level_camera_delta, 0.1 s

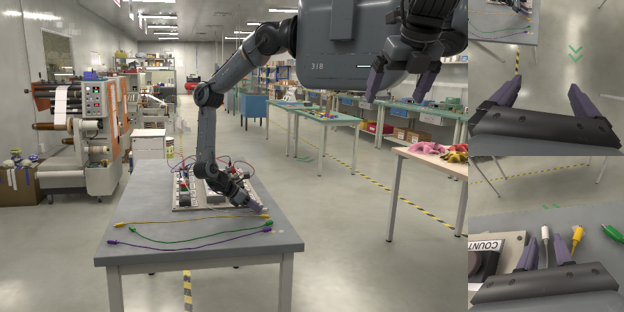R 98 565 1373, 76 62 21, 26 0 -96, 33. L 342 56 760, -2 87 50, 100 0 3, 94. Base. Camera 1408, 0 24 97, 100 -1 0

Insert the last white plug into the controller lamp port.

R507491502 L500500500 B500500500
